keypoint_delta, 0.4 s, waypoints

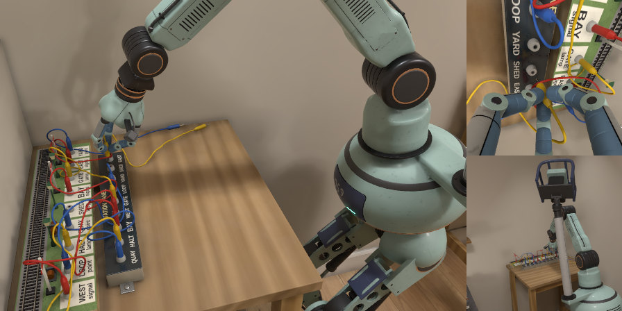R -276 517 821, -44 89 10, -89 -45 11, 5, tips 0 -9 144, 11 5 145, -10 5 145. Base. Camera 612, 0 55 83, 100 0 0

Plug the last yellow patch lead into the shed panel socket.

R501468500496497500505502499t500508495i479492486m521494487 B500500500
